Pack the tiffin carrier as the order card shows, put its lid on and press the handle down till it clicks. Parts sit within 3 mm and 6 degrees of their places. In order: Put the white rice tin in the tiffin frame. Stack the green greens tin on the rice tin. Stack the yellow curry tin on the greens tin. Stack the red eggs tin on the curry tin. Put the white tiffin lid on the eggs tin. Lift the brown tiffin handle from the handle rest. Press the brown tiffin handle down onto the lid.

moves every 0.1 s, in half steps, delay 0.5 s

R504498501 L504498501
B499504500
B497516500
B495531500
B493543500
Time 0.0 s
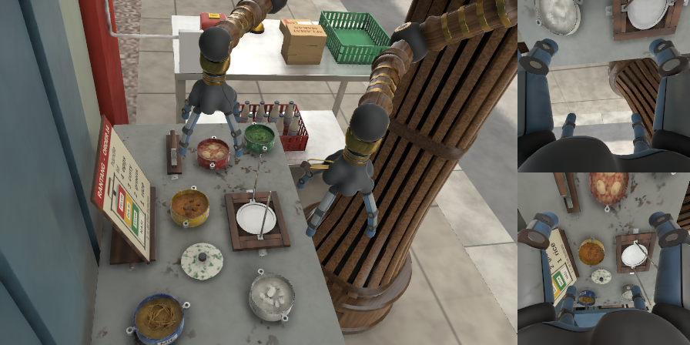C546 R485697477500600500576500435195t500390679i609500679m500609679r391500679e522631574 L571699419500600500424500565196t500610679i610500679m500390679r390500679e618626512

B491552500
B490557501
B490556501
B491549500
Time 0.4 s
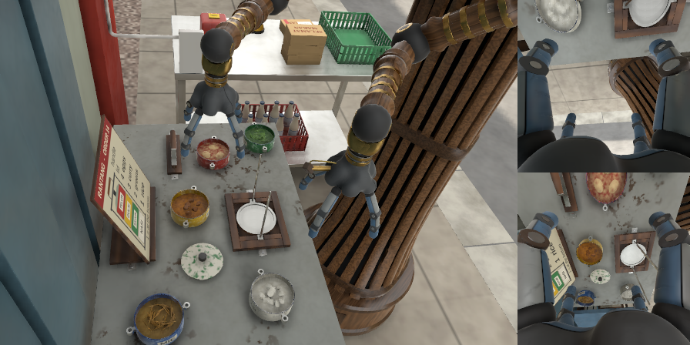C546 R487697476501600500576499435195t500390679i609500679m500609679r391500679e524631573 L574699417501600500424501565196t500610679i610500679m500390679r390500679e621626510

R492502506 L492500506 B493539500
B495526500
B498512500
hold
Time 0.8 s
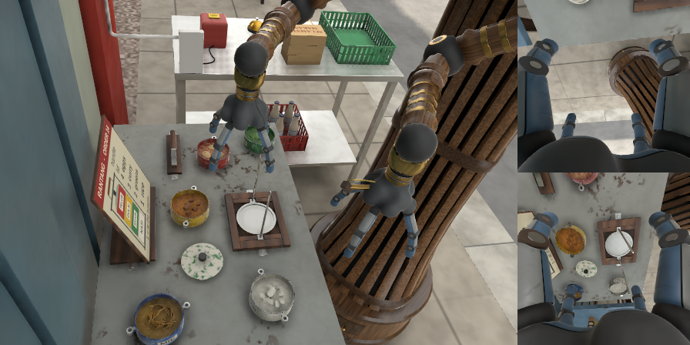C546 R510696462500600500576500435195t500390679i609500679m500609679r391500679e543631562 L596699404500600500423500564196t500610679i610500679m500390679r390500679e640626499

hold
hold
hold
hold
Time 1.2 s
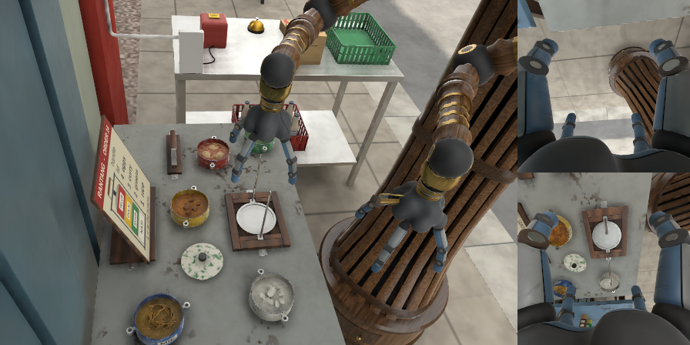C546 R523696455500600500576500435195t500390679i609500679m500609679r391500679e559630553 L609699397500600500424500564196t500610679i610500679m500390679r390500679e655626490

hold
hold
hold
hold
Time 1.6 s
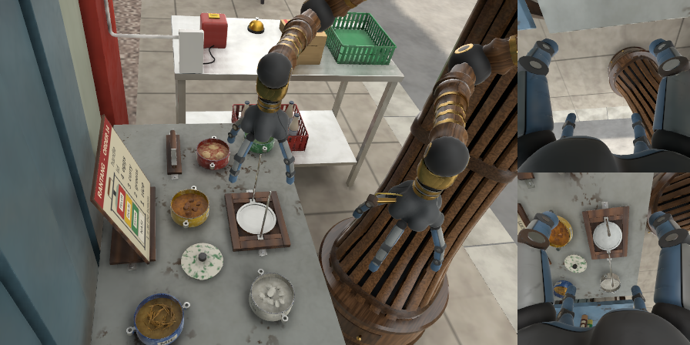C546 R521697456501600500576500435195t500390679i609500679m500609679r391500679e559630553 L607699398501600500424501564196t500610679i610500679m500390679r390500679e655626490

hold
R504496499
Re496506499 Le496506499
Re494512499 L504496499e494512501
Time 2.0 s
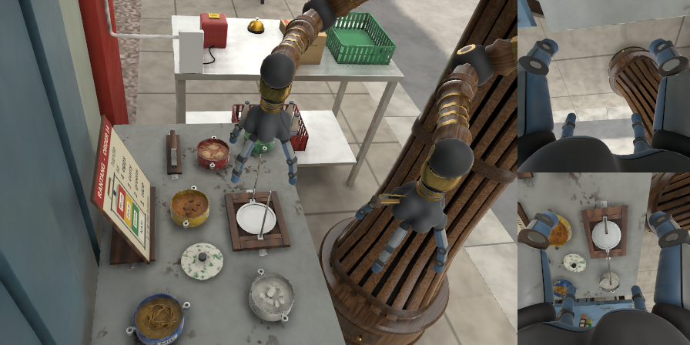C546 R522696455500600500576500435195t500390679i609500679m500609679r391500679e559631552 L609699397500600500423500564196t500610679i610500679m500390679r390500679e656626490

Re492518500 Le492516500
R502496500e490520500 Le489518502
Re490524500 Le489522502
Re488526499 Le489526502
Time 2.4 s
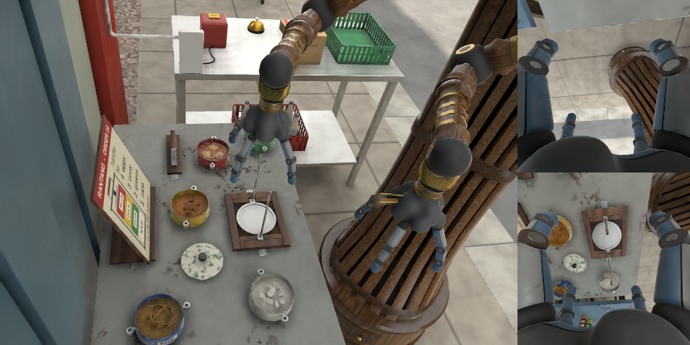C546 R522696455500600500576500435195t500390679i609500679m500609679r391500679e559631553 L608699397500600500424500564196t500610679i610500679m500390679r390500679e656626490

Re486528499 Le487528501
Re486528499 Le485528501
Re486528499 Le485528501
Re486528497 Le486528499
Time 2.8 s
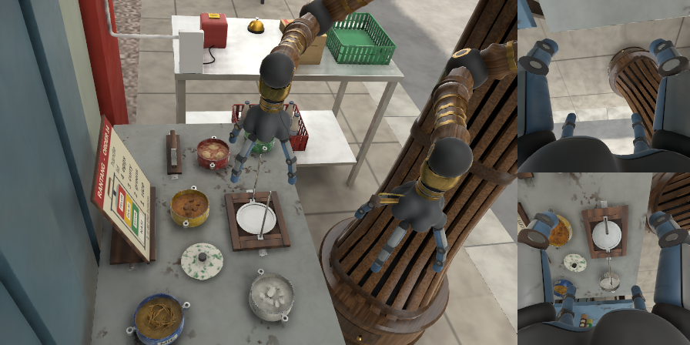C546 R522696455500600500576500435195t500390679i609500679m500609679r391500679e558634553 L608699397500600500424500564196t500610679i610500679m500390679r390500679e654629491

Re486528497 Le486528499
R504498501e486526497 L504500501e486526499
Re486524497 L504500501e488522499
Re489518495 Le488518497
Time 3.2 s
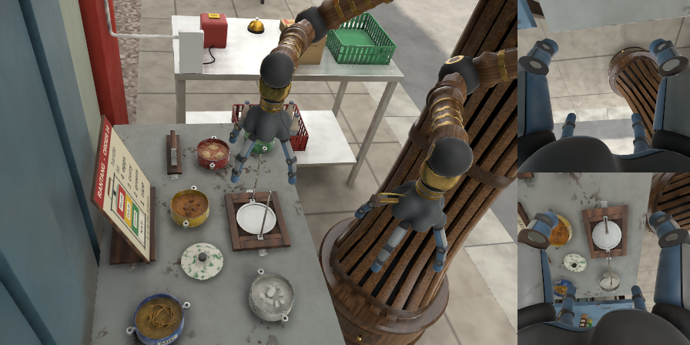C546 R522696455500600500576500435195t500390679i609500679m500609679r391500679e555640553 L608699397500600500424500565196t500610679i610500679m500390679r390500679e653636491

R502500500e491514496 Le490514498
Re495512497
L502502500
hold
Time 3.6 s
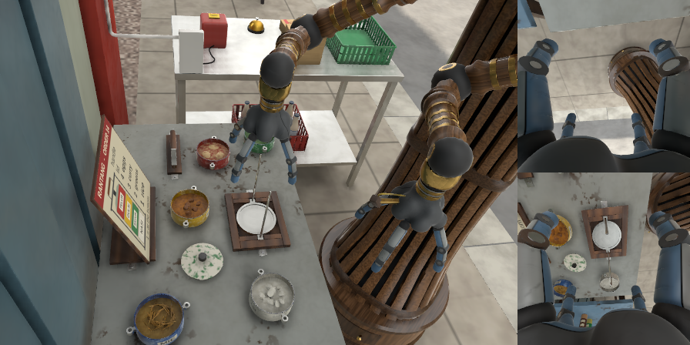C546 R522696455500600500576500435195t500390679i609500679m500609679r391500679e553647553 L608699397500600500424500564196t500610679i610500679m500390679r390500679e650642492

L504500499
hold
hold
R507488481500508500500t500501500i499500500m500499500r501500500e478484489
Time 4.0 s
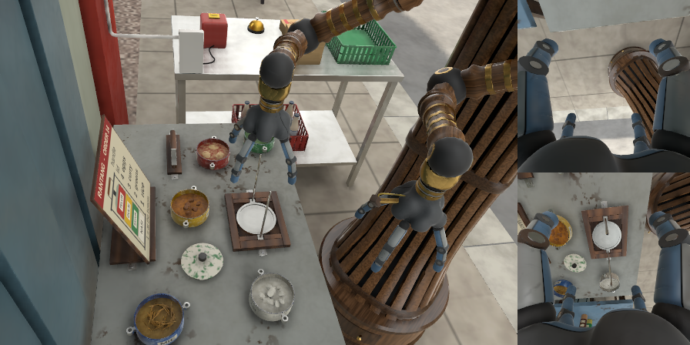C546 R522696455500600500576500435195t500390679i609500679m500609679r391500679e551650552 L608699397500600500424500564196t500610679i610500679m500390679r390500679e649645492

R512478458500516500500t500507500i494500500m500494500r506500500e455466473
R518482424500526500500t500512500i488500500m500488500r512500500e431442451
R522492396500538500500t500511500i489500500m500489500r511500500e420424428
R526496381500544500500t500508500i489500500m500489500r511500500e434442404
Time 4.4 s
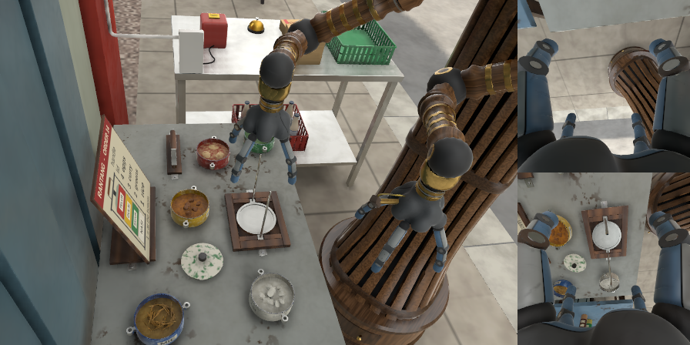C546 R522696455500600500576500435195t500390679i609500679m500609679r391500679e551650552 L608699397500600500424500564196t500610679i610500679m500390679r390500679e649645492

R529496377498544500500t500505500i496500500m500496500r504500500e467484387
R529498375498544500500t500505500i496500500m500496500r504500500e491510381
R529500377498546501500t500501500i500500499m500500499r500500499e504514380
R528508379498548501500t500504501i485500501m500485501r515500501e511512383
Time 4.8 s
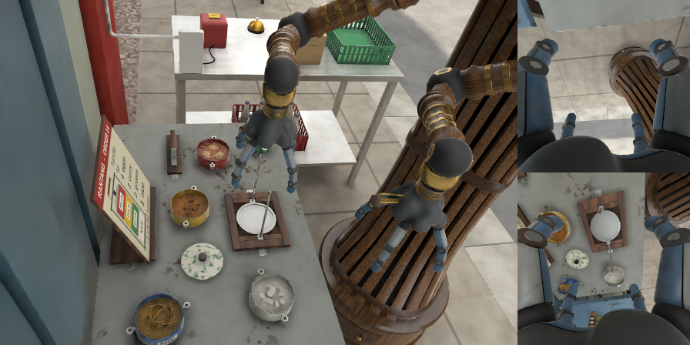C546 R524694443500600500565500424179t500400679i600500679m500600679r400500679e542643546 L608699397500600500424500564196t500610679i610500679m500390679r390500679e648646492

R528524383498550501500t500498500i499500500m500499500r501500500e520514390
R522554398498550501500t500501500i497500500m500497500r503500500e530524406
R520584416497550503500t500501499i504500499m500504499r496500499e540536425
R518604434497548503500e545542441
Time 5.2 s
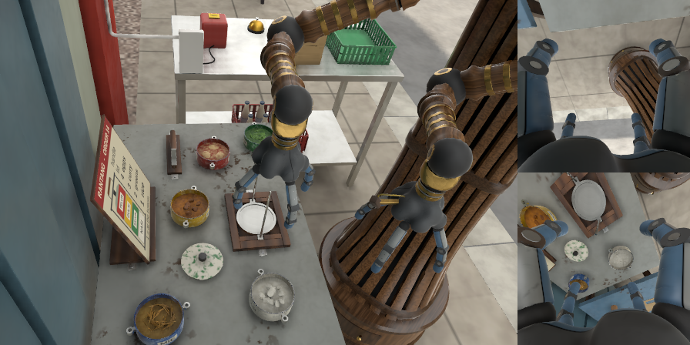C546 R529693416501600501536501407165t500408679i593500679m500593679r407500679e533637522 L608699397500600500424500564196t500610679i610500679m500390679r390500679e649646492

R515610446497544503500e547540449
R509612461498534501500i501500500m500501500e550544461
R508610475496522501500e550544473
R506594491497510503500
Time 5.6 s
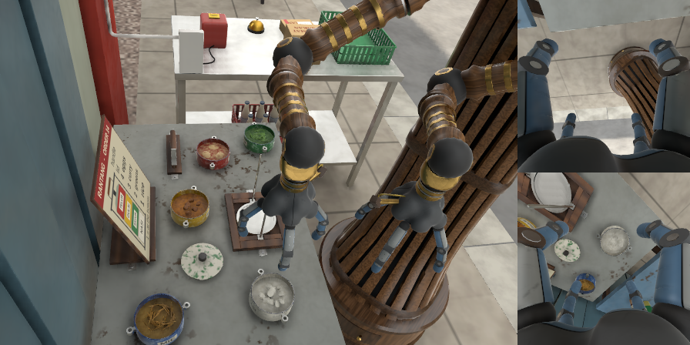C546 R534702393501600501498501400159t500409680i587500679m500587679r413500679e537640497 L608699397500600500424500564196t500610679i610500679m500390679r390500679e649645492

R502568500497502503500
R501538502
R503516503
R501504502
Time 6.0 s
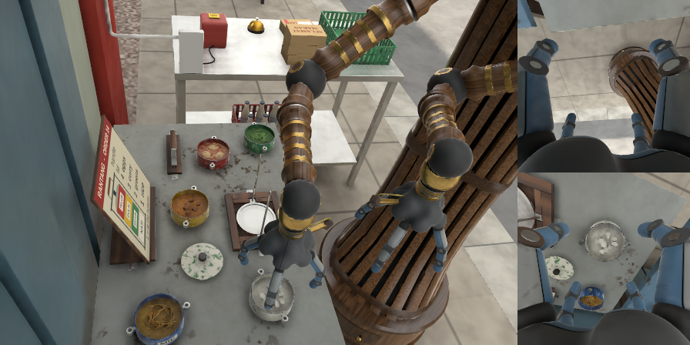C546 R537726381501600502469502405159t500410679i589500679m500589679r411500679e547648485 L608699397500600500424500564196t500610679i610500679m500390679r390500679e649646492

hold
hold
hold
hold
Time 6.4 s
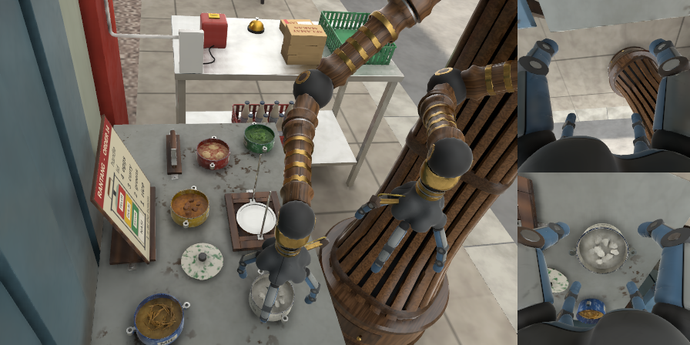C546 R537739381501600500467500406159t500410679i590500679m500590679r411500679e553653482 L608699397500600500424500564196t500610679i610500679m500390679r390500679e649646492

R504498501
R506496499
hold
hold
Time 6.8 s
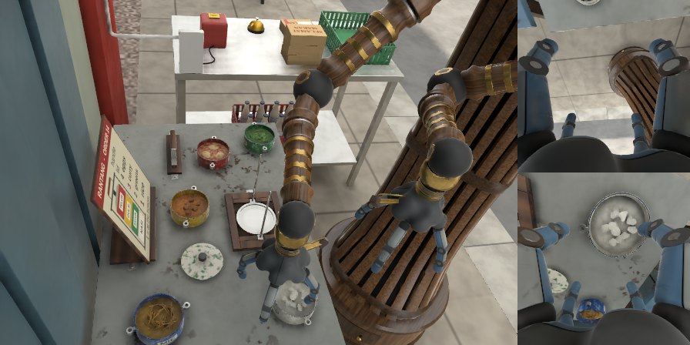C546 R537739381500600500467500406159t500410679i590500679m500590679r411500679e553653483 L608699397500600500424500564196t500610679i610500679m500390679r390500679e649646492

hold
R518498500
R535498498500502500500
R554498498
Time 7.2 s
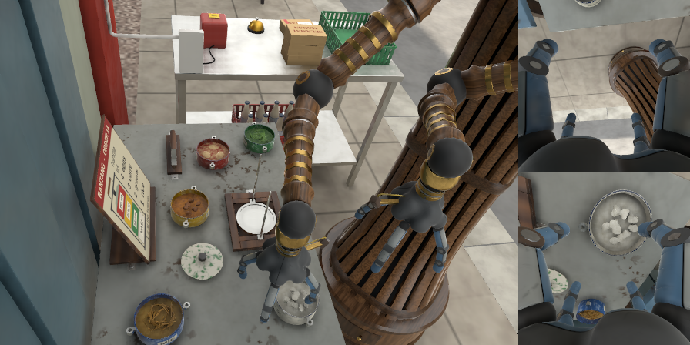C546 R537739381500600500467500406159t500410679i590500679m500590679r411500679e553653483 L608699397500600500424500564196t500610679i610500679m500390679r390500679e649646492

R562498498500502500500
R558498497e511508496
R544498496
R527500498500502500500
R516500500
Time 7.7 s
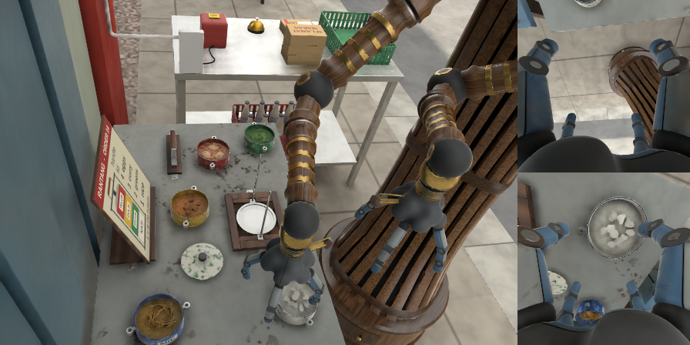C546 R541739380500600500466500406159t500410679i590500679m500590679r411500679e554655483 L608699397500600500424500564196t500610679i610500679m500390679r390500679e649646492

hold
hold
hold
R502520500t500506500i494500500m500494500r506500500
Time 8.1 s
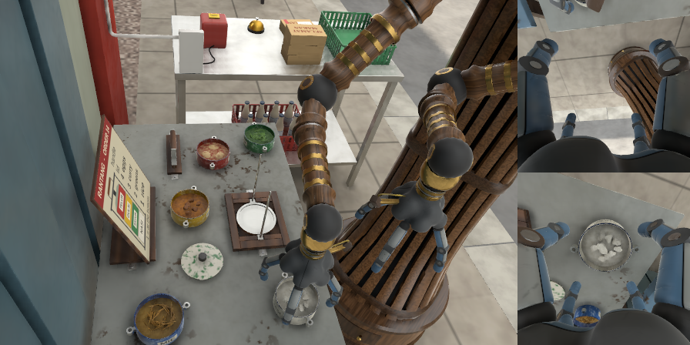C546 R552739380500600500465500406159t500410679i590500679m500590679r411500679e557657484 L608699397500600500424500564196t500610679i610500679m500390679r390500679e649645492

R502544500t500512500i489500500m500489500r511500500
R504556501t500511500i488500500m500488500r512500500
R502552500t500507500i488500500m500488500r512500500
R504536501t500504500i488500500m500488500r512500500
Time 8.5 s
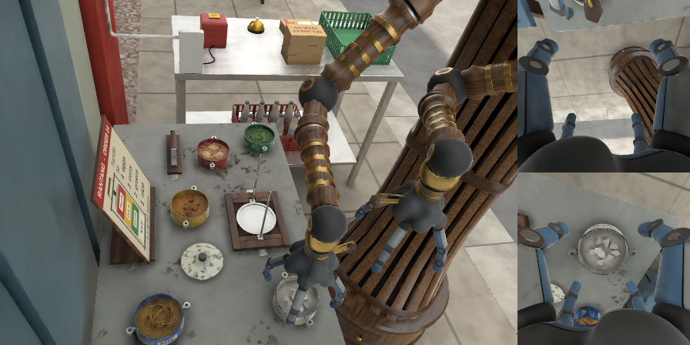C546 R554739380500600500465500406159t500410679i590500679m500590679r411500679e558658484 L608699397500600500424500564196t500610679i610500679m500390679r390500679e649645492

R502518500t500504500i488500500m500488500r512500500
R502506500t500506500i495500500m500495500r505500500
Rt500508500i495500500m500495500r499500500
Rt500499500i499500500m500499500r501500500
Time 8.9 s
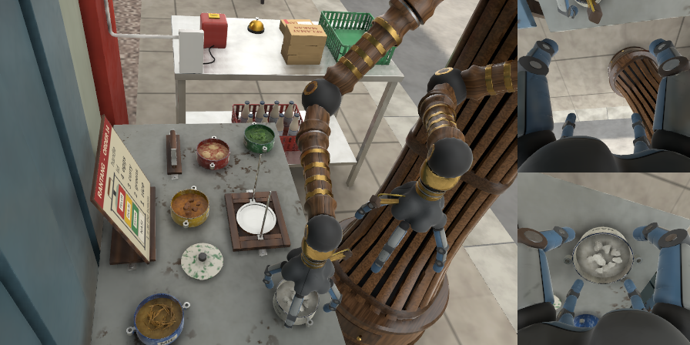C546 R554749380501600500465500406137t500422679i579500679m500579679r422500679e560659482 L608699397500600500424500564196t500610679i610500679m500390679r390500679e649645492

Rt500505499i487500498m500486498r514500498
Rt500519497i468500493m500468493r534500493
R502494500t500532493i452500484m500452484r550500485
R502478500t500532492i451501483m500452483r551501483e488490499
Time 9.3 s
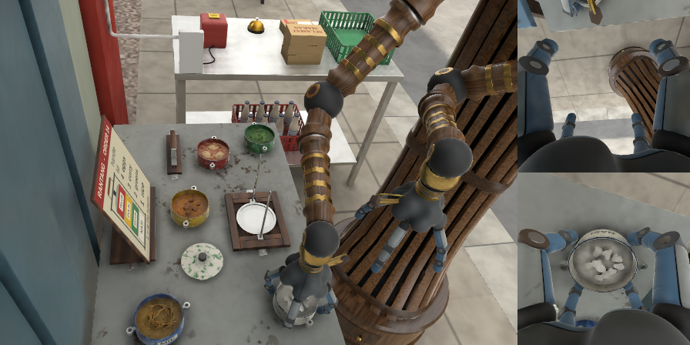C546 R554753380500600500465500406120t500428679i568500679m500568679r430500679e562660481 L608699397500600500424500564196t500610679i610500679m500390679r390500679e649645492

R501454502t500530493i455501485m500456485r548501485
R498424510t500527494i458501487m499459487r544501487
R495402519500502500500t500525495i460501488m499462488r541500489
R487392538502506500500t500524495i462501489m499464489r540500489e469486536
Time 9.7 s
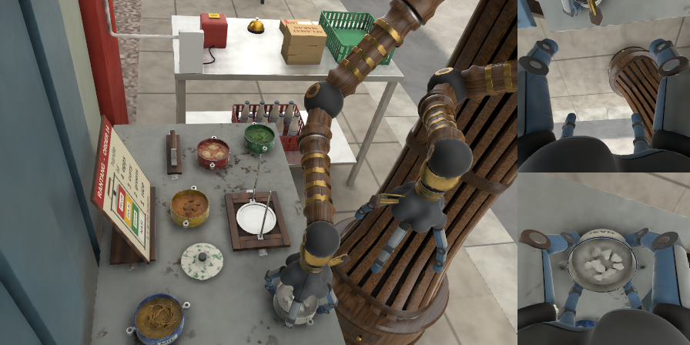C546 R554753380500600500465500406113t500431678i565499679m500564678r432500678e562660482 L608699397500600500424500564196t500610679i610500679m500390679r390500679e649645492

R481392553502508500500t500523496i464501490m499465490r538500490e469486546
R477394562502508499500t500522496r538500491e472488551
R477396564502508499500m499466490e474488549
R477396564502508499500e471484546
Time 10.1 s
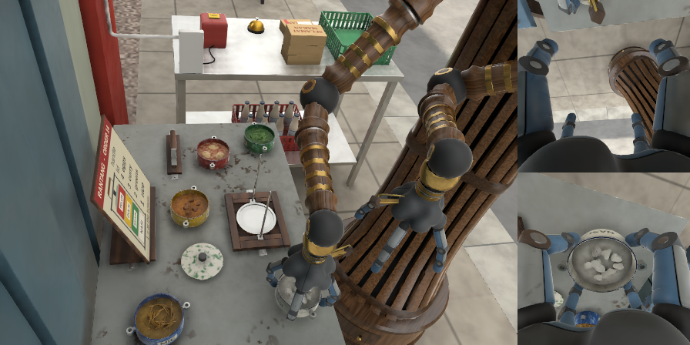C546 R553741381500600499465499407112t500431678i564499678m501564678r432500678e559659484 L608699397500600500424500564196t500610679i610500679m500390679r390500679e649646492

R477394564502508499500e447456549
R475398570502508500500e418418559
R471408578502510499500e416404571
R466432593502510499500e424400587
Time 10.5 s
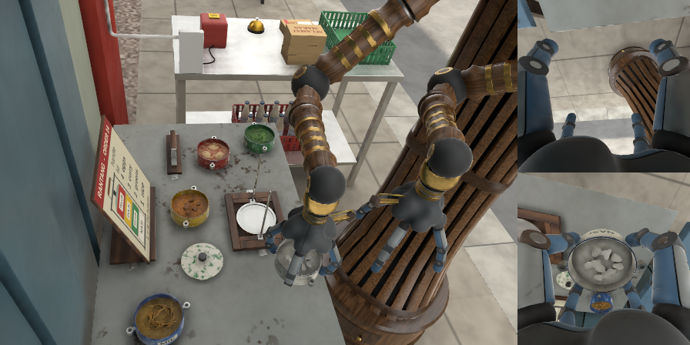C546 R549719393500600499459499409113t500431678i564499678m500564678r432500678e553658495 L608699397500600500424500564196t500610679i610500679m500390679r390500679e649645492

R463456606502510499500e445410602
R459476614503508497500e478448610
R459490614503508497500e507482609
R462498608502508499500e519496601
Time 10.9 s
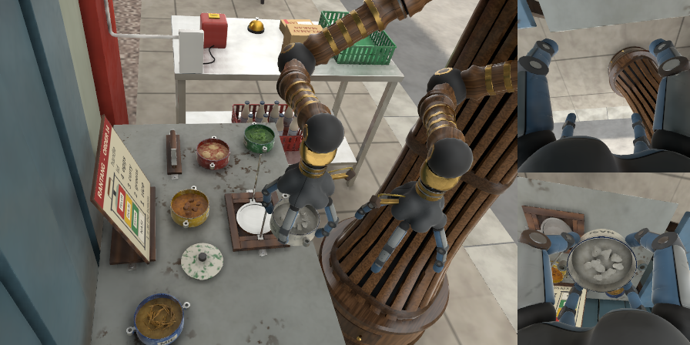C546 R543697407499600498454498411113t500431678i564499678m500564678r432500678e542649508 L608699397500600500424500564196t500610679i610500679m500390679r390500679e649646492

R467500597502508499500e522496589
R475514570502506499500e522504563
R486530542e518508537
R496538518i465501491m498466491r537500491e513512515
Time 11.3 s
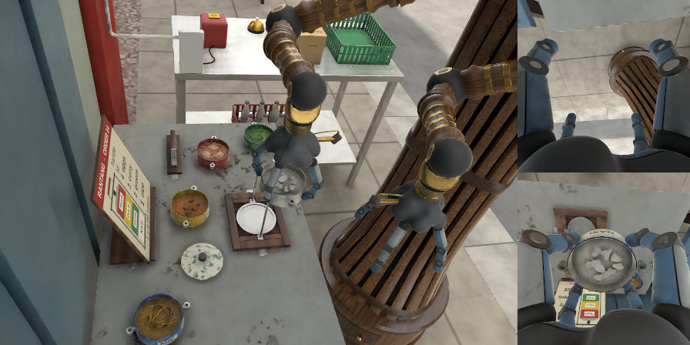C546 R534690430499600499448499415113t500431678i564500678m500564678r432500678e532633531 L608699397500600500424500564196t500610679i610500679m500390679r390500679e649646492

R499538506502502500500e509512504
R502526500
R504510501
R504500501
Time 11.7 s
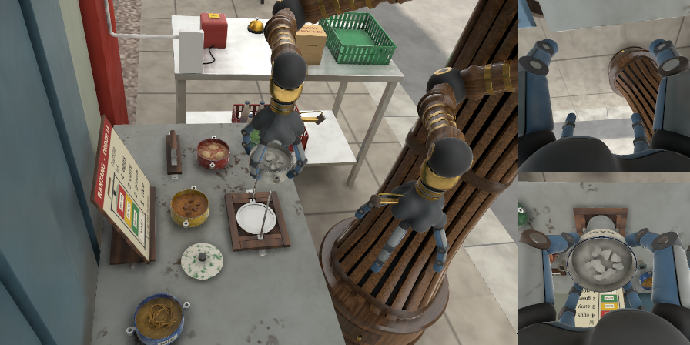C546 R527692448500600499444499417113t500431678i564500678m500564678r432499678e537633551 L608699397500600500424500564196t500610679i610500679m500390679r390500679e648646492

hold
hold
R500498498
R499502496
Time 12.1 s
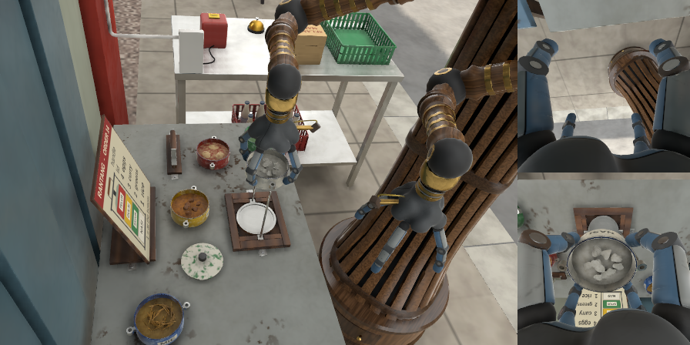C546 R526700450500600500443500418113t500431678i564500679m500564679r432499678e539635553 L608699397500600500424500564196t500610679i610500679m500390679r390500679e648646492

R501510496
R502518499
R502528500
R504540501
R504564501
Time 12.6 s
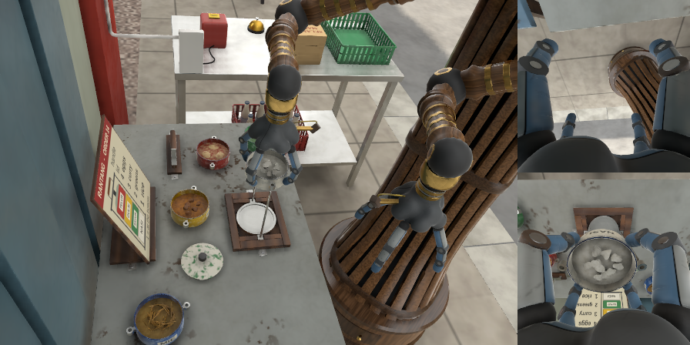C546 R526700450500600500443500418113t500431678i564500679m500564679r432499678e539636553 L608699397500600500424500564196t500610679i610500679m500390679r390500679e649646492

R504586501e520530494
R504600501e520532492
R502602500e523534489
R502602500e524534487
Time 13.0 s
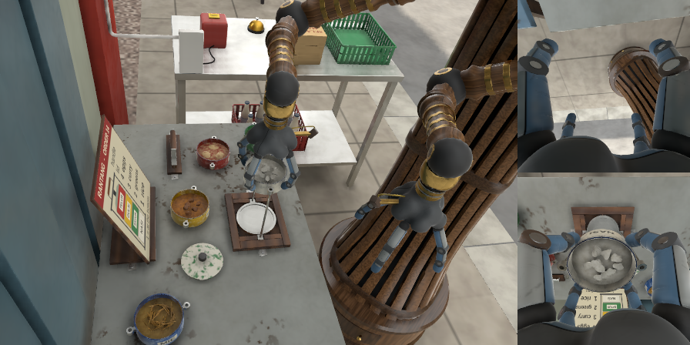C546 R526705449500600500443500418113t500431678i564500679m500564679r432499678e540638552 L608699397500600500424500564196t500610679i610500679m500390679r390500679e649646492

R504594501e522532485
R504572501e517524488
R504548501e512516491
R502530500e508510494
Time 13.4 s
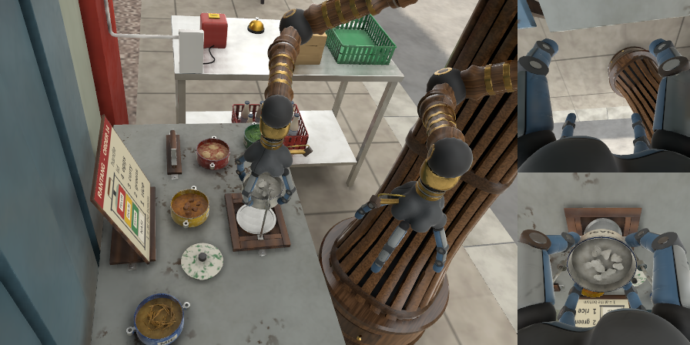C546 R526724449501600500443501418113t500431678i564500679m500564679r432499678e545644551 L608699397500600500424500564196t500610679i610500679m500390679r390500679e648646492

R504518501
R504506501
hold
hold
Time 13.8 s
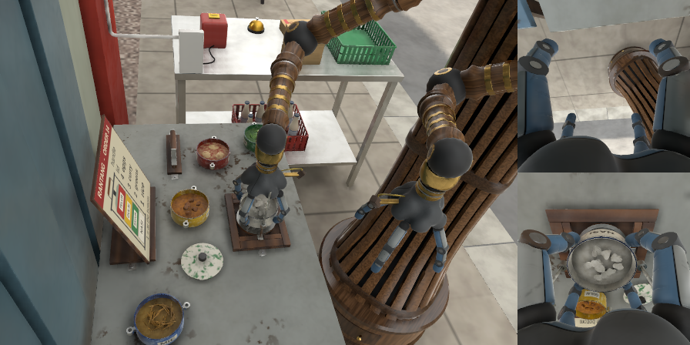C546 R526745449501600500443501418113t500431678i564500679m500564679r432499678e549651548 L608699397500600500424500564196t500610679i610500679m500390679r390500679e649646492

R502500500t500511499i482500497m499482497r520501497
R502498500t500499500i499500500m500499500r501500500
Ri501500500m500501500r499500500
R502498500t500499500i501500500m500501500r499500500
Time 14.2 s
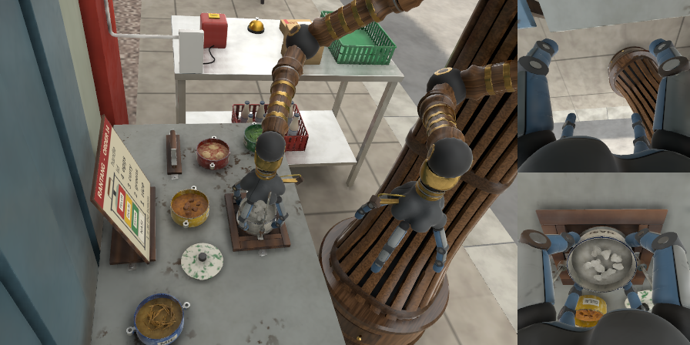C546 R526750449500600500443500418113t500431678i564500678m500564678r432499678e551652547 L608699397500600500424500564196t500610679i610500679m500390679r390500679e649646492

Rt500499500i501500500m500501500r499500500
R502494500t500498500i502500500m500502500r498500500
R502476500t500492500i512500500m500512500r492500500
R502454500t500487500i517500500m500517500r487500500
R504422499t500484500i519500500m500519500r484501500
R504396499i513500500m500514500r488501500e474466514
R502380500t500495500e468458513
R502374500e469456511
